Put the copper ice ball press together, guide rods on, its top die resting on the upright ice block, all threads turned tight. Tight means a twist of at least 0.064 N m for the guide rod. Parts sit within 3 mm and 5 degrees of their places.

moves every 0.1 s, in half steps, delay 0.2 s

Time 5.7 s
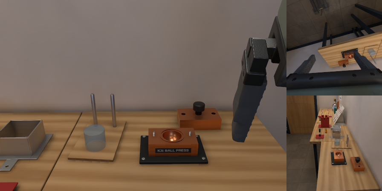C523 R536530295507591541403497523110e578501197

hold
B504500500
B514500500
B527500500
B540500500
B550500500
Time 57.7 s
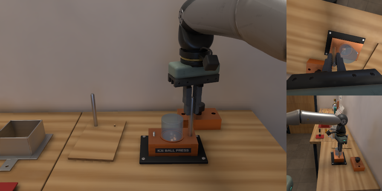C523 R529573389500600500404500473011e545513300

hold
hold
hold
R500500500500494500500
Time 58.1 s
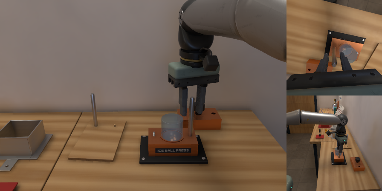C523 R529574389500600500404500473032e545513300

R500500500500454500500
R500500500500412500500
R500498500500396500500
R500498500500392500500e512496502
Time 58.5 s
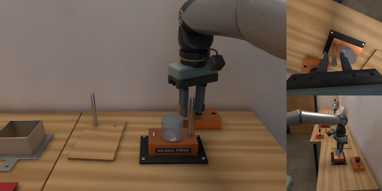C523 R529574389500600500413500451032e545513300

R500500500500392500500
R500502500500392500500
R500500500500392500500
R500500500500392502500
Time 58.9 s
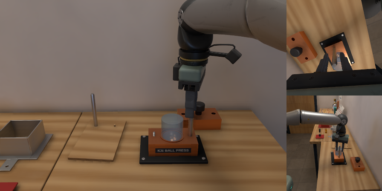C523 R529573389500600500477500403032e549512301

R500500500500392502500
R500500500500390500500
R500500500500390500500
R500496500500398500500
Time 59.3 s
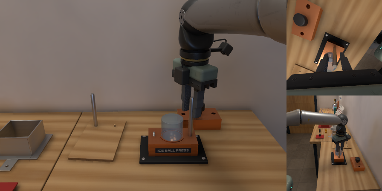C523 R529573389500600500556500417032e553511302

R500478500500432500500
R500456500500464500500
R498434502504474503500
R491422504507474505500
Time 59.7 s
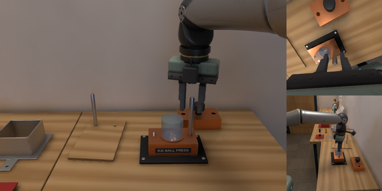C523 R529570389500600500594500466032e556511303

R475424516511472506500
R454440526513472506500
R435464535515472509500
R423488541517470509500
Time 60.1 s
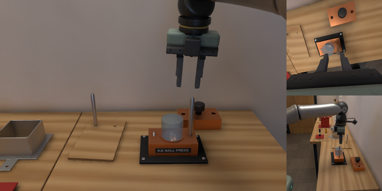C523 R525554391495600506599505487032e557510303

R417508544517470507500
R417518542519470506503
R418524538519472506500
R418528536519472506500
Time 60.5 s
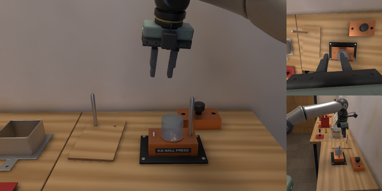C523 R508552400487598516599511510034e552515309

R420530536520472504500
R420532534522472504504e467522512
R419532530522472504500
R418530527522472502500
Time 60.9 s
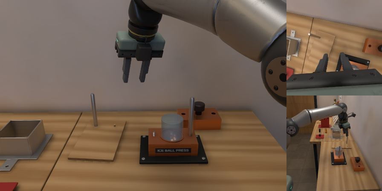C523 R490558408480594527594511533039e546520314

R418528525522474500500
R423526520520476500500
R439516513518480501500
R456508508514486501500
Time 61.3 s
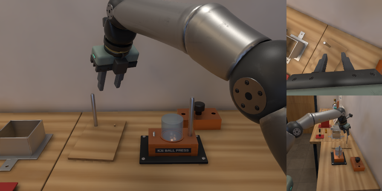C523 R472565414473589536585504553039e538526317

R477502502
R492502501
hold
hold
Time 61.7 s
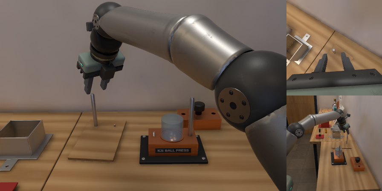C523 R464567415469586541580500560039e534529318

R495516507
R487534516
R481550525
R479554527
R482550523
